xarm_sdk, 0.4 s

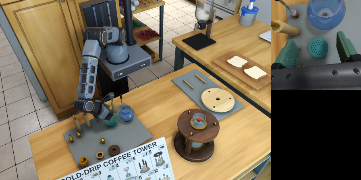R 459 -244 965, -7 65 -76, 99 11 1, 77. Base. Camera 1201 -455 1837, -65 32 -69, 50 86 -7
arm.set_servo_cartesian([458.6, -244.0, 965.0, 179.6, -40.5, 96.4])
arm.set_gripper_position(695)
base.move(0.0, 0.0, 0.0)

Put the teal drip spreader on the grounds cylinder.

arm.set_servo_cartesian([456.4, -245.4, 941.7, 179.9, -40.0, 98.2])
